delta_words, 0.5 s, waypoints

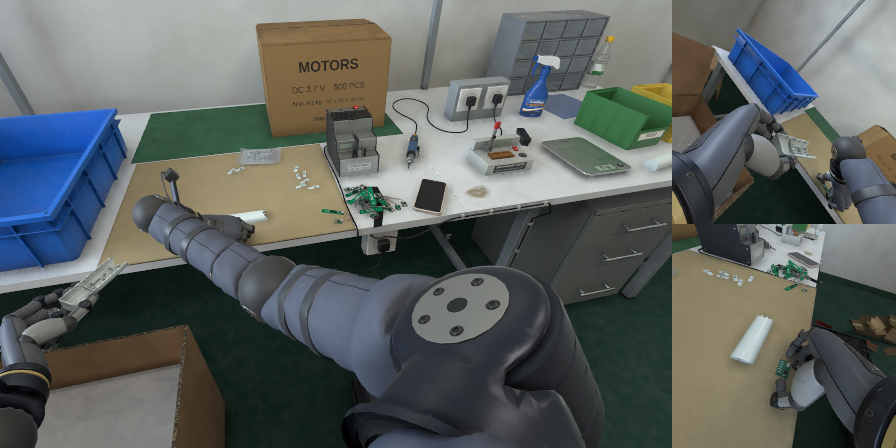R -254 578 625, -8 90 42, 98 0 19, 23, tips 16 20 106, 17 74 107, 6 44 75, -10 40 66, -21 39 60. L -409 447 351, 30 18 94, 95 0 -30, 17, tips 15 -24 124, 15 -68 125, 6 -45 63, -10 -43 56, -22 -42 51. Camera 578, 0 65 76, 100 0 0

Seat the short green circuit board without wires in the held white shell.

R right 1 down 4 tipaway 0 close 6t500504501i500496501m500500500r500500500l500500500 L away 1 close 15t501482495i503518495m500500500r500501500l501500500
